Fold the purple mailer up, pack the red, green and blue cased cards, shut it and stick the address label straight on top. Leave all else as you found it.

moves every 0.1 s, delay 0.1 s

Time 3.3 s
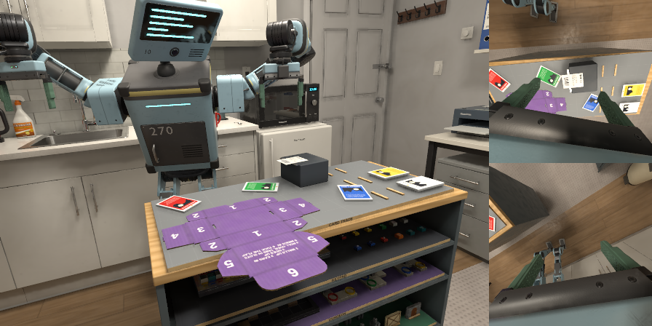C516 R344510461500600499400500493110e301462525 L529520486500600501600500508110e558473558

hold
R500496500 L500497500
R500488501499500500500e502488504 L500489501e499489502
R500479501e503477506 L500479501499500500500e498478504
R500473502499500500500e504471506 L500472501e496471505
R500474501e504473504 L500473501e496472503
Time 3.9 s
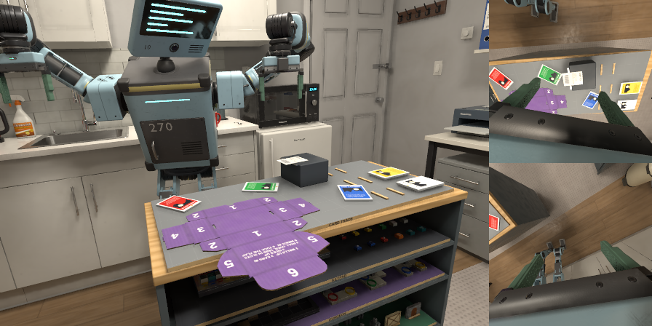C516 R344501461500600498400500493110e303454527 L529512487500600499600500508110e557465559

R500477500e503475503 L500477500500500500500e497473502
R500480499e503475503 L500480499e497473502
R500485499e503476501 L500485499e497474501
R500494498501500500500e503481499 L500494499501500500500e498479498
R500501498 L500501499
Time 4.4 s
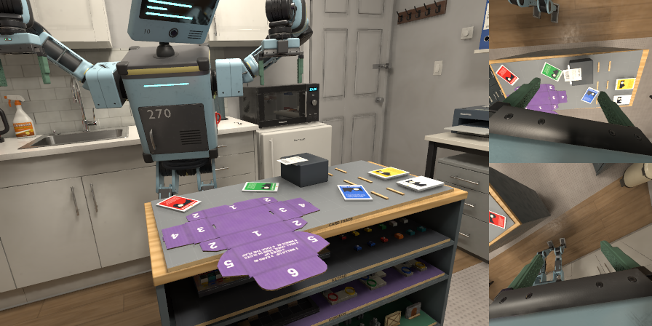C516 R344492461500600498400500493110e304443528 L529502487500600500600500508110e555453560

R500504499501500500500
R500501500
hold
L500498500500500500500
B503501504
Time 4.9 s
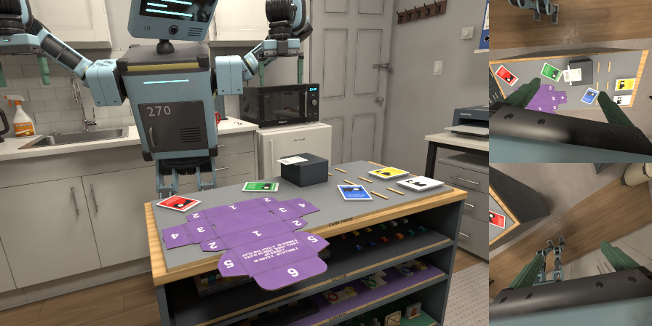C516 R344493461500600499400500493110e305441527 L529503486500600500600500508110e555451559

L500500500 B514505517
B528510535
B541516551
B549520561
B552521565
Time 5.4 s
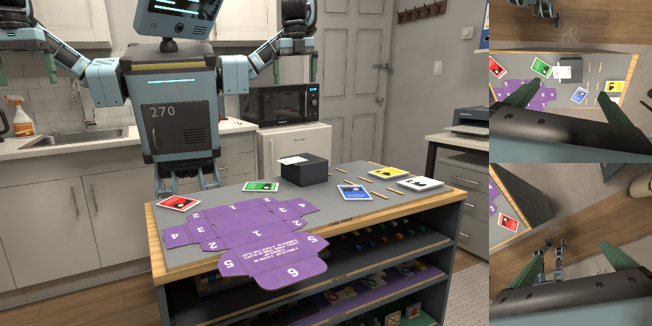C516 R368493436500600499402500479110e320441496 L548503487500600501598500522110e564451563

B550520562
B543518554
B532513541
B519507524
hold
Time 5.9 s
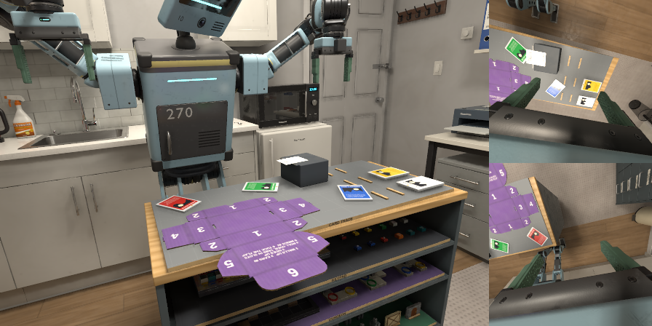C516 R404493409500600500407500462110e344441463 L572504490499600501592500538110e573451568

hold
hold
hold
hold
hold
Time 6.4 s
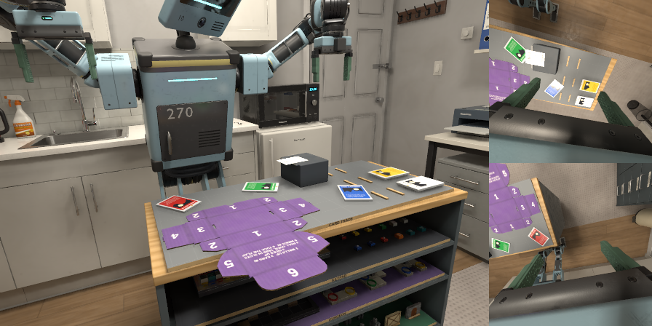C516 R404493409500600499407500462110e346441461 L572503491500600501592500538110e573451569

hold
hold
hold
hold
hold
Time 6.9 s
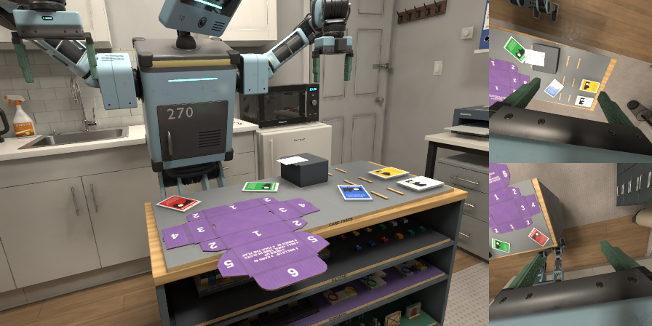C516 R404493409500600499407500462110e346441460 L572503491500600501592500539110e574451569

R497500500500501500500
R492501500500503500500
R486502500499506501500
R481503500498509501500
R477504501498511501500
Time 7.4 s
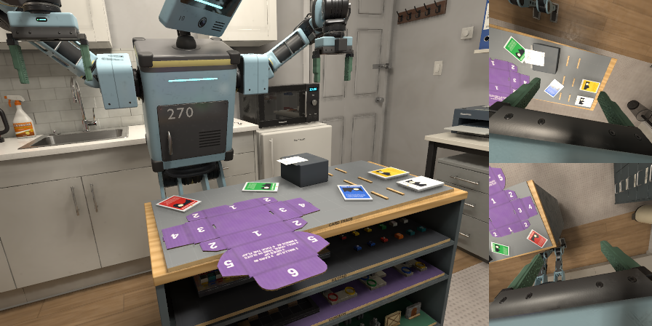C516 R399493409499600498405499470110e342442463 L572503491500600501592500539110e574451569

R473506502499513501500e479513507
R469508502499515501500e475518507
R467512503498516500500
R467514504498518500500
R468518506499519500500e474526510
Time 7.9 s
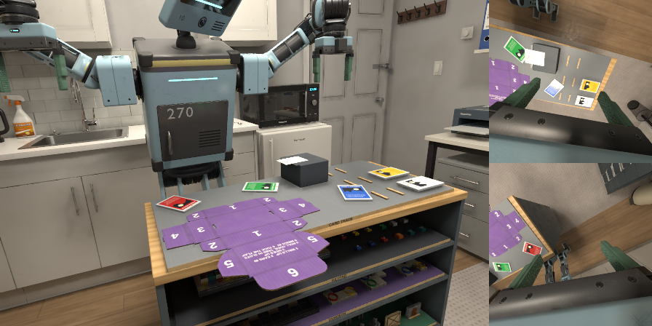C516 R384498411498600495400498494110e332449467 L572503491500600501592500539110e574450569

R471521507499520500500e474532508
R475525507498520499500e475537507
R480528507498520498500e477540506
R487531507498519497500e481543503
R496533505498519496500e486545499
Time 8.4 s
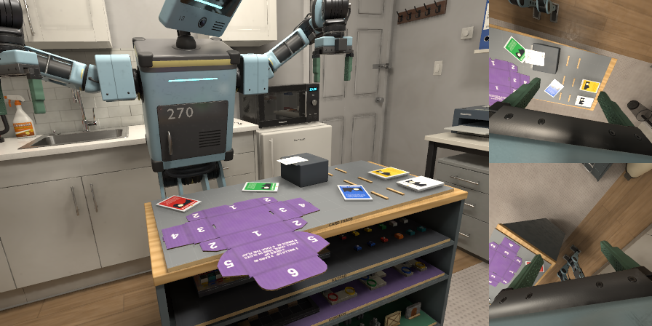C516 R371511415499600493405501531110e318467472 L572503491500600501592500539110e574451569

R504534502499518495500e491548494
R512535500499518494500e497549490
R521535498499517492500e502550488
R530535496500516490500e508550484
R537533494500515489500e512549483
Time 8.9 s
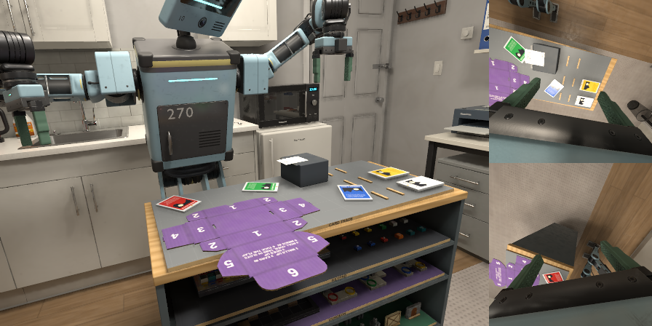C516 R377529415509599489421514560110e314493468 L572503491500600501592500539110e574451569

R544532495501513489500e519547480
R550530496502512488500e524543479
R555525497503511488500e527539479
R558522500503510489500e530535479
R560517503503509489500e533531479
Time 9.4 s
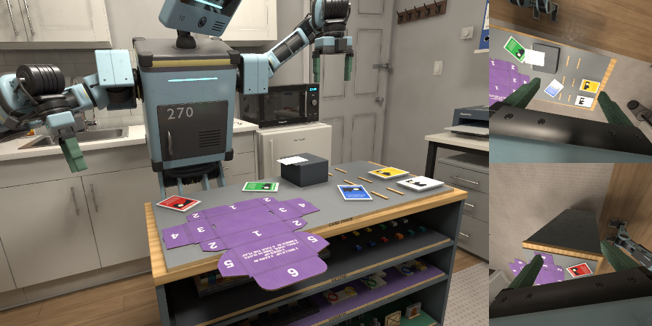C516 R406546412529595488444527578110e328521455 L572503491500600501592500539110e574450569

R561513507503507490500e534528480
R560509509502506490500e535523482
R557505511502505491500e535519484
R554502514502504492500e535516485
R551500515502502493500e534512486
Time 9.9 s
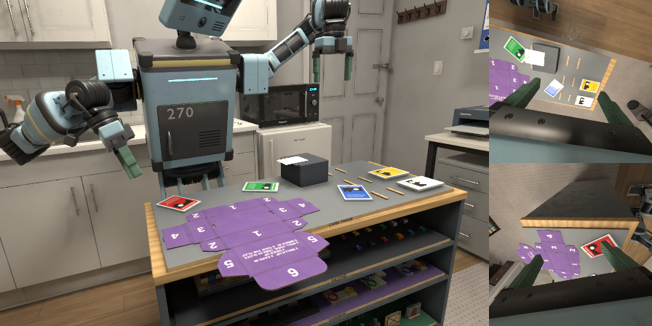C516 R434550416543590489457531585110e343532446 L572503491500600501592500539110e574450569

R546498516501502493500e531509488
R541497515501502494500e528507491
R535497515501501495500e526505492
R530495514501500495500e522503493
R524497513501500496500e518503495
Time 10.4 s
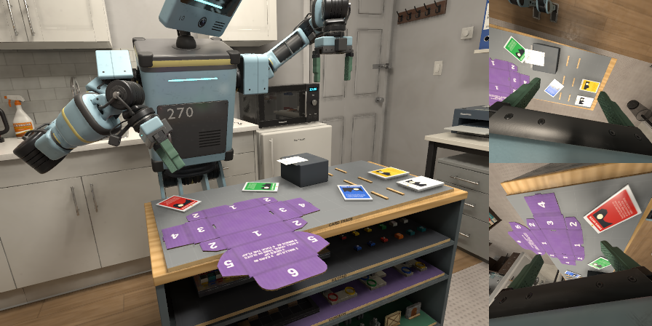C516 R458549424552585490463534587110e362537439 L572503491500600501592500539110e574451569

R519496509e514501496
R512497506500500498500e510500498
R506500504e504501499
R502500502
hold
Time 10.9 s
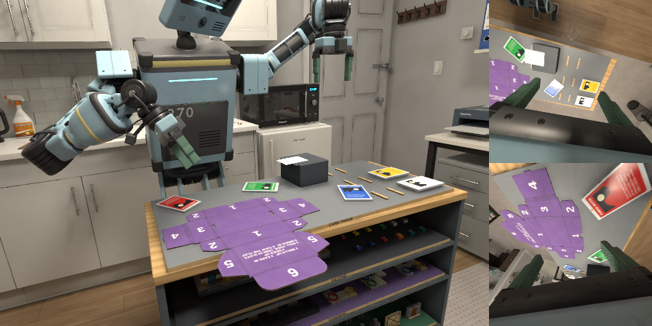C516 R464548427555583490464534587110e366537437 L572503491500600501592500539110e574451569

hold
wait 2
L501500500
L503500501499498501500
L507500502498496501500
L511500503496494502500
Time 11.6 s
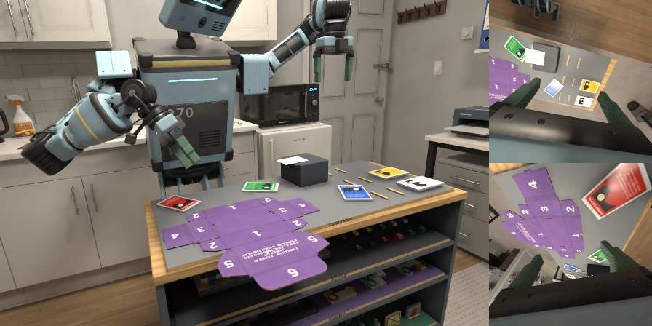C516 R464547427555583490464534587110e366537437 L573503492499600499591501541110e574452570

L514500503495492503500
L516501504495490503500e503511512
L518501505494489504500e503513514
L520503505493488505500e505518515
L523506505492486506500e507523515
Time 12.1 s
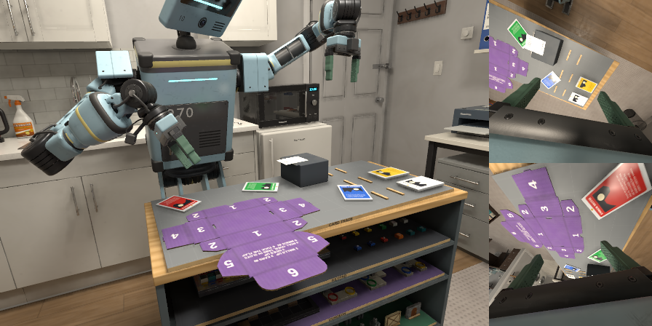C516 R464547427555583490464534587110e366537437 L582504494493599488581513557110e577460577

L524509505492485507500e507527514
L524511504492484509500e507530513
L523515502492484510500
L522517499492485510500
L520522495493485512500e509539502
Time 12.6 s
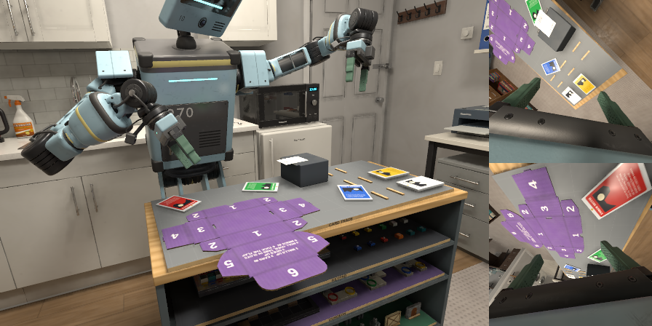C516 R464547427555583490464535587110e366537437 L595511495482594470558535574110e581477583

L518524490493486513500e509541497
L514527484494487513500e508541493
L510529478495488514500e509540486
L505529472496489514500e508537479
L500528465497491514500e507536473
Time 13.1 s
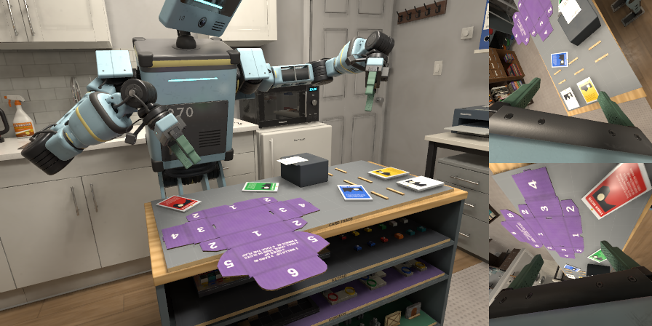C516 R464547427555583490464534587110e366537437 L601525485468583455527553580110e585498577

L494526459498492513500e506533468
L488523453499494512500e504529463
L483520447500495511500e503523456
L477518442502496511500e501518451
L470515439504497510500e498514447
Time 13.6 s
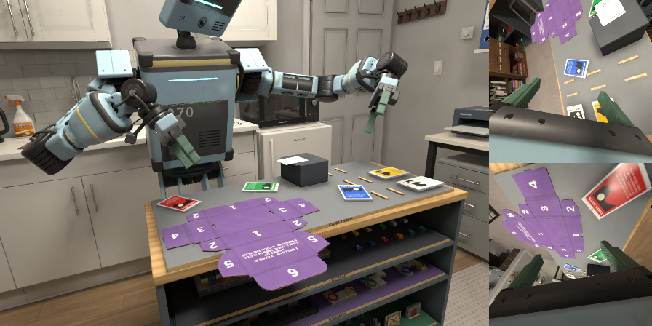C516 R464547427555583490464534587110e366537437 L593538459455575451505557582110e587513554

L465512438505497509500e496508445
L461510439506496508500e493502445
L459510442508495507500e489499447
L457509446509494506500e486496448
L456510450510494505500e484494451
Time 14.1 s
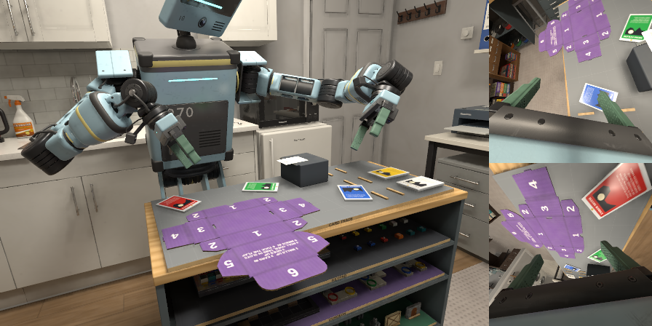C516 R464547427555583490464534587110e366537437 L571544428447574458491544589110e581514525

L456508454510493504500e482492454
L457508458511492502500e480491457
L460506463510492501500e479490461
L463506467509492500500e479490466
L466502470507492499500e479488469
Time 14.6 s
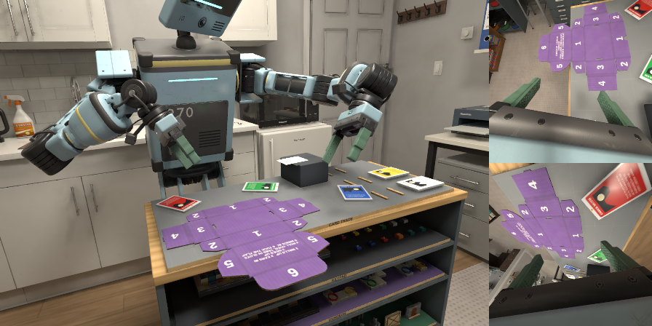C516 R464548427555583490464534587110e366537437 L550548409449579465479527594110e572510506

L468502474506493498500e479488473
L472500478505494498500e480488476
L476500481505494497500e481489479
L479499483504494497500e483490483
L482498486502495497500e486491486
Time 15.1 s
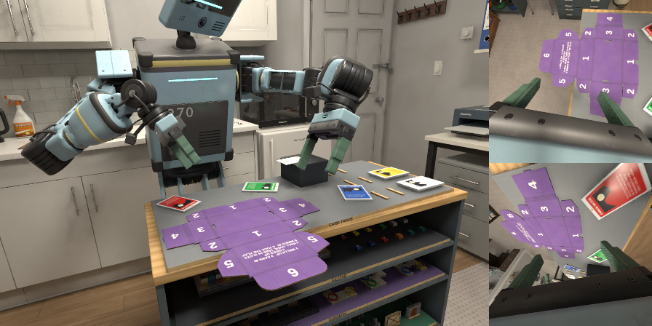C516 R464548427555583490464534587110e366537437 L533548396458585468467518593110e558503490

L486498489502496498500e488493489
L490499491501497498500e490494491
L493500494501498499500
L496498496500498499500
L498500499
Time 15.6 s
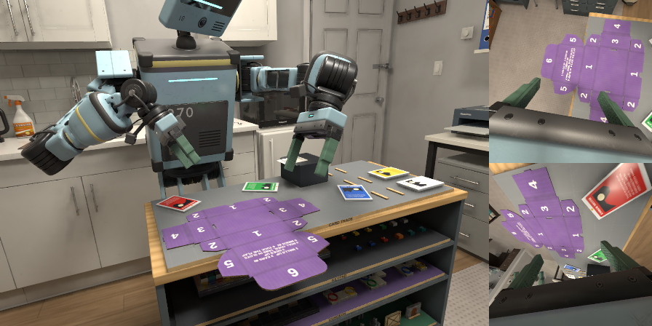C516 R464547427555583490464534587110e366537437 L528548392462587468462517591110e553500486

hold
L500500500
hold
R500501500500500500460 L500501500500501500460
R503509504496498495460 L497510496498501500460
R508520510491495488460 L492522489494501501460
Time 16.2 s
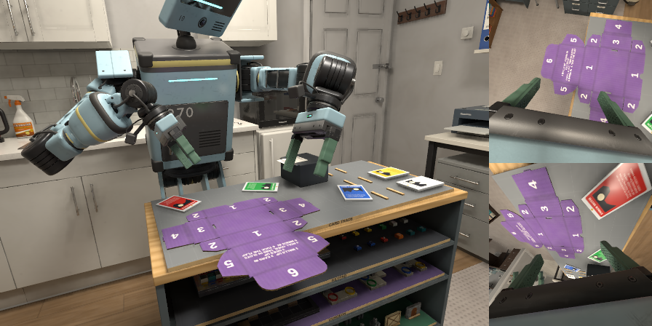C516 R465548427556582489464535586094e365538438 L528548391462587468463518591102e553501486

R513531516485493481460 L487537482490501502460
R516538521479491476471 L484545477487502502460
R514537522478492477500 L484545478487502501460
R511529519480494481500 L487537481489501501460
R507518513487497488500 L493522488493500500463
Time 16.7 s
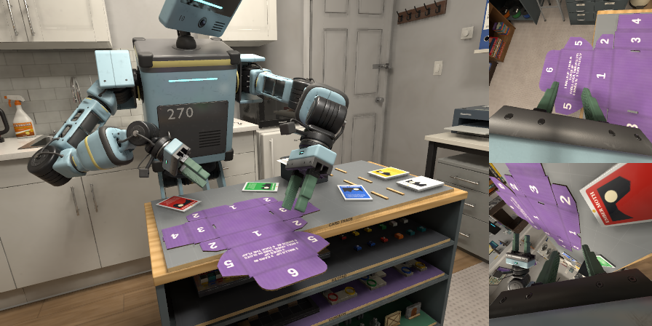C516 R471563435580556477471569567044e354552456 L521567383459579455465532588037e547514484

R503508506 L497510496
L500501499499500500500
hold
R500501500 L500500500
hold
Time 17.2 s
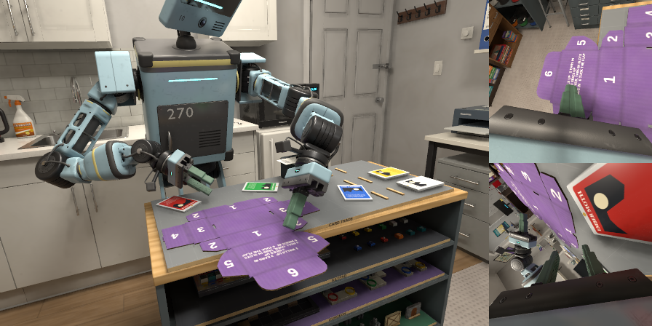C516 R473568438586544474477579557044e351557463 L519573380458576450465537586000e544518484

hold
L502508498
L503516497
L501519498
L501515499500499500500
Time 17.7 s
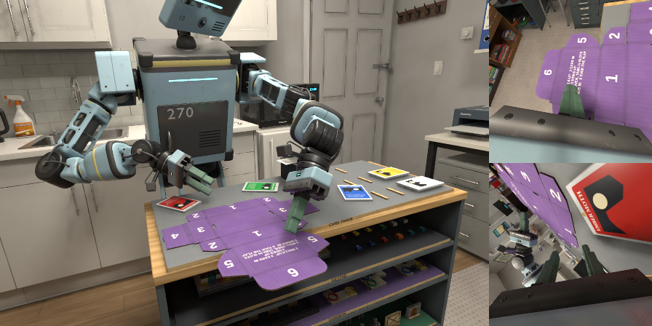C516 R473568438586544474477578558044e351557463 L519576379458576450465537586000e541519483

L500511500
L500509500
L500507499
L500506500
L500503500
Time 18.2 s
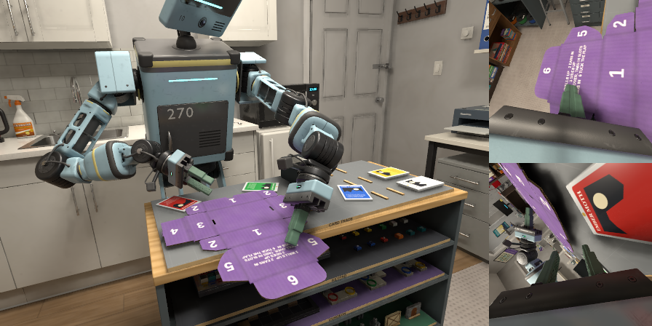C516 R473568438586544474477578558044e351557463 L519582379459576450464537586000e537522482

hold
hold
hold
R506495487499499500500e505492486
R512491475499498500500
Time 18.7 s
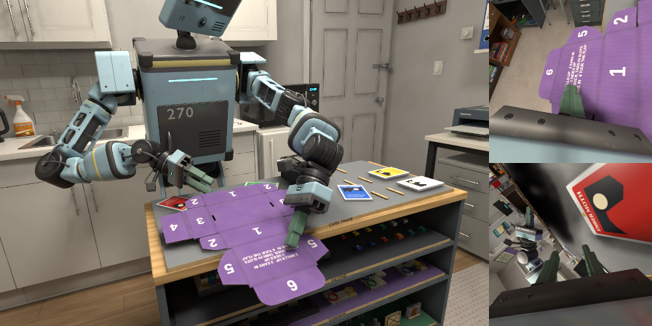C516 R473568438586544474477578558044e352556461 L519582379459576450464537586000e536522481

R513496472
R511503477
R509503481
R507501484500500500472
R504500491
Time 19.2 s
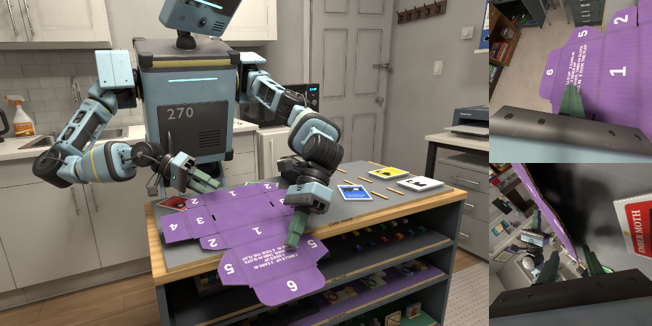C516 R479566425586544475476579556043e357553454 L519582379459576450464537586000e536522481

R501500497
R500499500
R500499500500500500484
R501499499
L500498500
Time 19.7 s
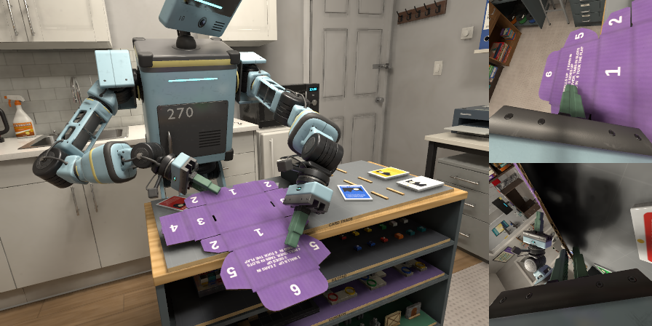C516 R480566423586544474476579556003e358553453 L519582379459576450464537586000e536522481

R500500500 L500490500
R500500501501500501500 L500482501e513489503
R497498507506499503500 L498484505502500502500e513490503
R494496514512499505500 L496493509505501505500e506495502
R491493520517499508500 L495498511507501506500e502500500
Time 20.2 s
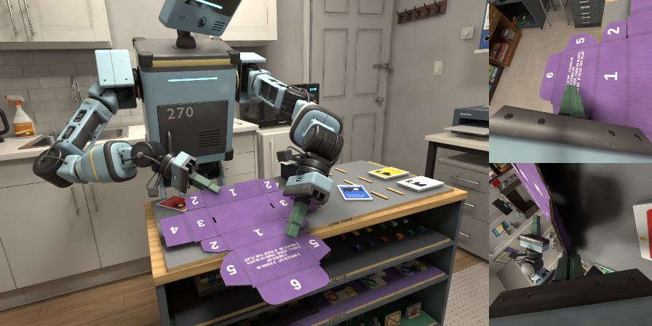C516 R479565425585547477475576560002e358551452 L519577381457576451463535586000e541519483

R489491523520500509500 L495497510507501506500e502499500
R488491524522500510500e501487487 L495497511507501506500e502499500
R489491524522500510500e503487488 L495498511507501506500e501499501
R490490523522500510500e506488489 L495497510506501505500e500499501
R491492521522500510500 L495499511507501505500e500499501
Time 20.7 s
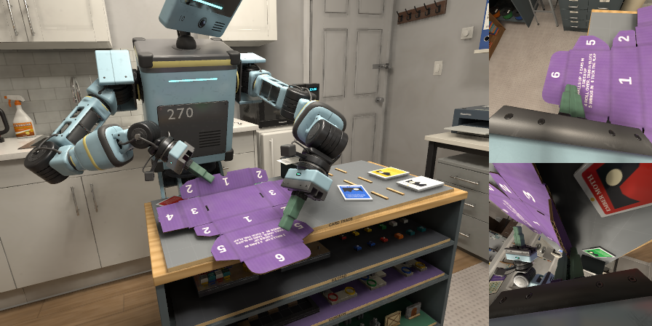C516 R474560437577564498465544583002e358545446 L516575386449577462462519590000e542518483

R493493518519500509500 L495499511507500506500e501499500
R494495513514500507500 L496499510507500505500
R497497507508500504500 L498506507
L499515502
L499517500
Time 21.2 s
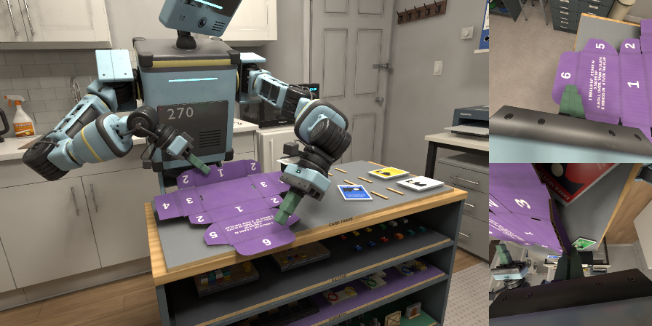C516 R471558444569571515462518591002e360543443 L515576391443577470461507592000e542518483

L499511499
L500506500
R500500501 L501504500500500500500
hold
hold
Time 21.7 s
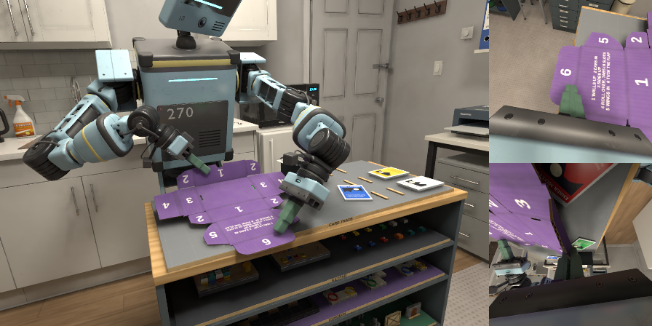C516 R471558444568571515462518590002e361543443 L514580391442576470462507592000e538520482

R506487488499500500500
R512474476498499500500
R515471470499500500500
R516478470502501501500
R516484468504501503500
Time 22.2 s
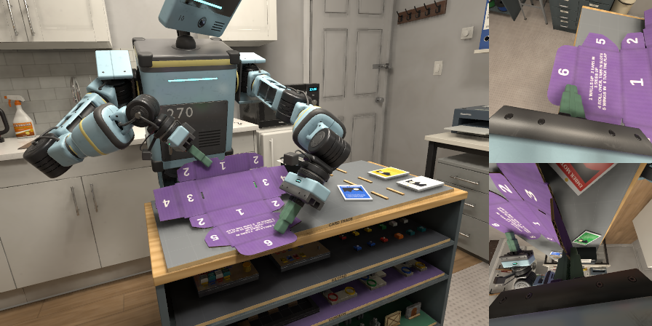C516 R474549436568572516460517590002e368538437 L515580391443576470461507592000e538520482

R517489466506501503500
R518494465507501504500
R518498465508501505500
R518503466509501505500
R517508468509501505500
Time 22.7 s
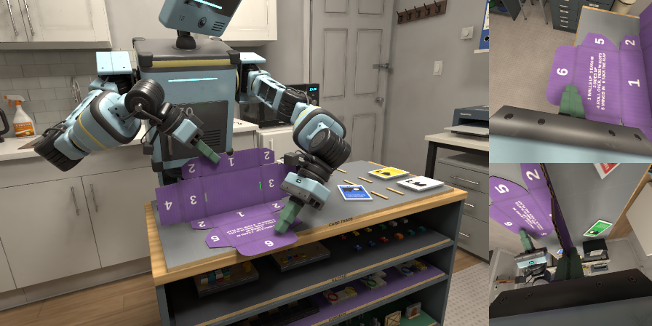C516 R481544420563573526460502591002e381533432 L515580391443576470461507592000e538521482

R516511471509501505500
R515514473509501505500
R513515478508501505500
R509515485507501504500
R501505501499500500500
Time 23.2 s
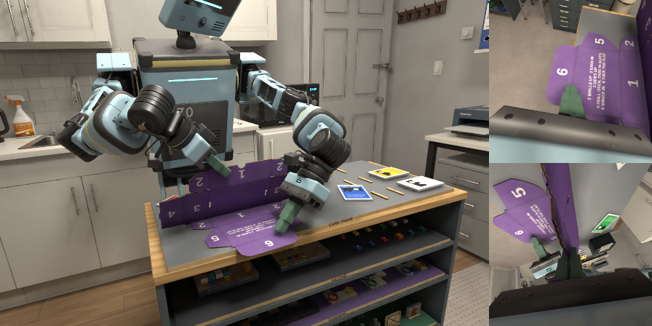C516 R488548404557572540461481590002e400526429 L515580391443576470461507592000e538520482

R493495517492500497500
R487491529487500495500e459515502
R484492534486500494500e456513504
R483495537485500493500
R482499537484500493500
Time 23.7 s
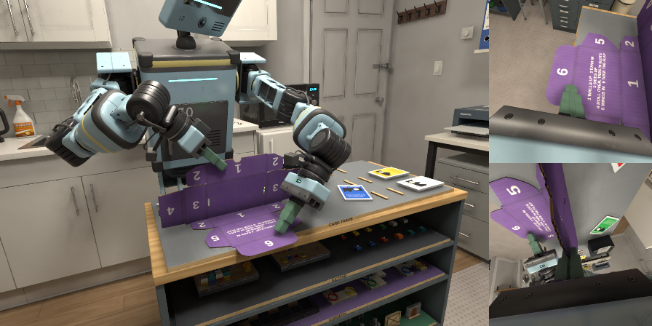C516 R483545416563573527461500592002e381532432 L515580391443576470462507592000e538520482

R482504535484500493500 L511494502
R484508531486499494500 L530480505
R487510528488499495500 L544467508
R489512524490500495500 L546464511500500501540
R490514520493500496500 L540467518500500504540
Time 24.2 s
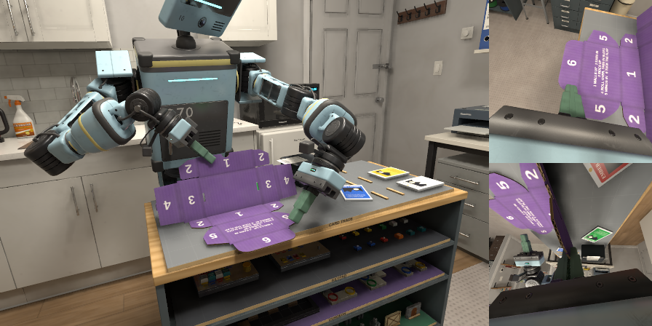C516 R476548434571570508462529588002e365539439 L528571393443576470461507592000e546515484

R491515518495499498500 L533469528499500507540
R494517513499500500500 L528473538498500509540e551501545
R497519507504500503500 L522475545498500511540
R501521497510500505500 L515477550498500513540
R506521486514500507500 L510481552498500513540
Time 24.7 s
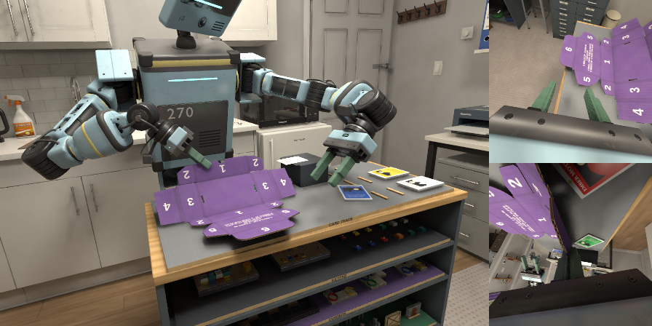C516 R473556441572569506462531587002e361543443 L544555411432566468460503592069e571515507

R510520479519500510500 L503488554498500510534
R512518477523500512500 L493498554499500507500e523505558
R511518478524500512500 L485506549e517502551
R509518481522500512500 L483509539500501502500e511501540
R506517487519500510500 L487508525
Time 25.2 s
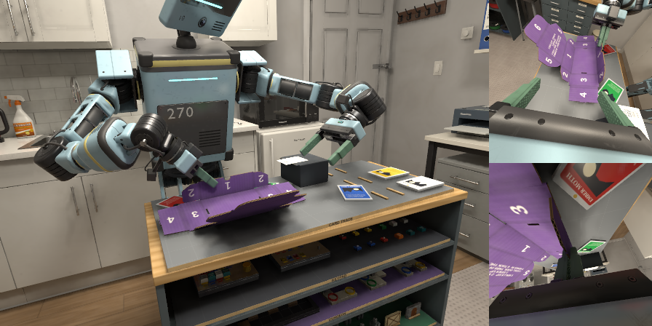C516 R477565430560573534460490591002e376542438 L543552438425556466459500591110e583518535

R504513492516501508500 L494503511
R502509496511501506500
R501505498
hold
L500501500
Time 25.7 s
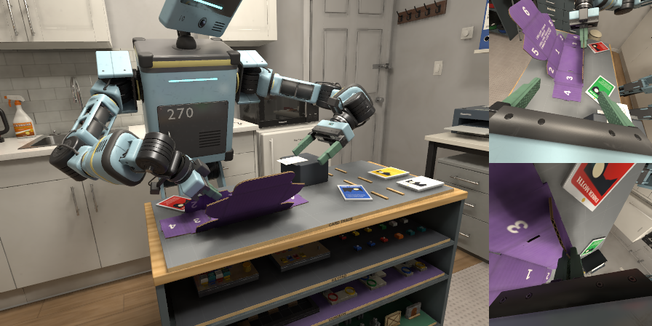C516 R479570427553569549462467587002e383542437 L540553443424556467460500592110e584518538

hold
hold
L494504486505499504500
L488507472510499508500
L482511460515499511500
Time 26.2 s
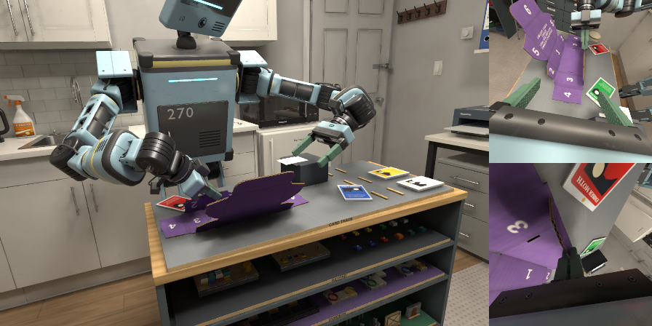C516 R479570427553569548463468587002e383543437 L538555437421554470459491591110e581520530

L479513455518499512500
L471517459516499511500
L465520466511499508500
L461523477506499504500
L459523485e481510483
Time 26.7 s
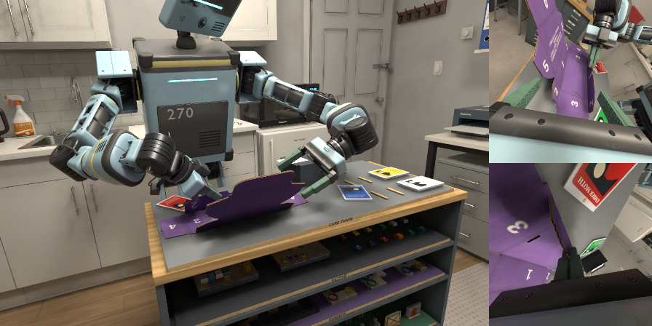C516 R479570427553569549462468587002e383542437 L521564419413546482462463585110e565527505

L464518497e492508496
L472511507
L481508516500500500500
L486503519
L490507518494500496500
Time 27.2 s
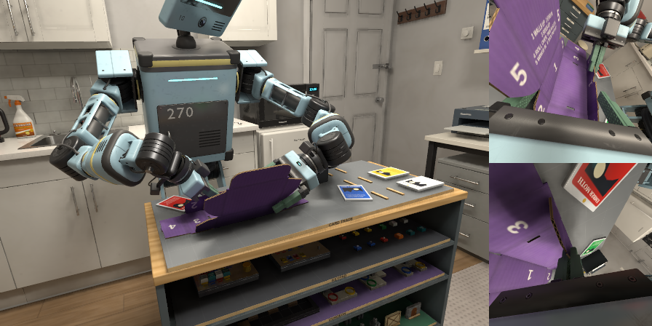C516 R479570427553569549463468587002e383542437 L507570423413546481462463585110e565531508

R500500500499500500500 L493515514486501491500
R499500501494500498500 L495518509484501489500
R499499503489500494500 L496518505485501488500
R498498504487500493500 L497516502487500489500
R498498504487500493527 L498512501490500492493
